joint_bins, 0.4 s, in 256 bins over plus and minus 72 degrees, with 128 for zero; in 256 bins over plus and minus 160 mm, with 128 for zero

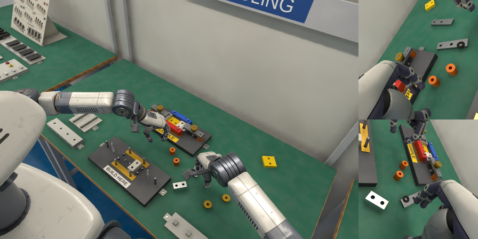R joints 51 71 -59 128 64 -57 21, 463 -226 110, 1 1 -100, 82 57 1, 58, tips 15 10 124, 24 83 126, 7 84 126, -10 40 66, -22 39 59. L joints 73 30 -80 100 62 -59 23, 556 0 98, 0 0 -100, -66 75 0, 33, tips 15 -23 124, 24 -71 126, 6 -71 125, -10 -40 66, -22 -39 59. Torso joints 665. Base. Camera -2 -305 832, 66 26 -70, 40 -92 4

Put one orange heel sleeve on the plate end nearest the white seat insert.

127 119 130 112 102 110 171 156 128 128 128 128 128 128 128 128 128 128 128 128 128 128 128 127 111 124 111 143 135 97 88 128 128 128 128 128 128 128 128 128 128 128 128 128 128 128 128 128 128 128
